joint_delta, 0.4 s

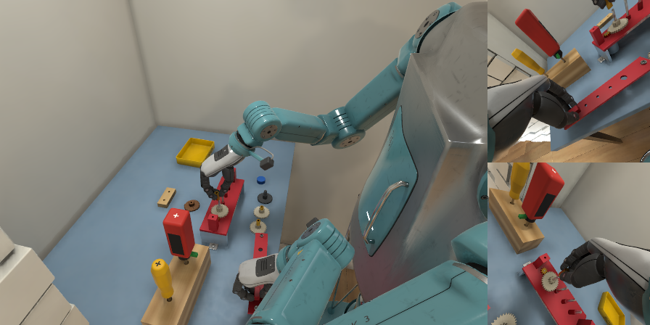R joints 28 15 -40 108 13 -82 24, 464 -59 132, 0 0 -100, 93 38 0, 0, tips 15 42 124, 24 59 125, 6 52 125. L joints 61 33 -114 128 9 -97 120, 313 129 63, 0 0 -100, -98 -22 0, 7, tips 16 -36 124, 24 -57 125, 6 -59 124. Torso joints 372. Base. Camera 254 418 657, 22 -74 -63, -96 -29 0

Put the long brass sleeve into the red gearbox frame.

R478513507515498533503500t501508497i498492497m500500500 L500500500500500500500493t502487495i498510497m500503498 B500500500
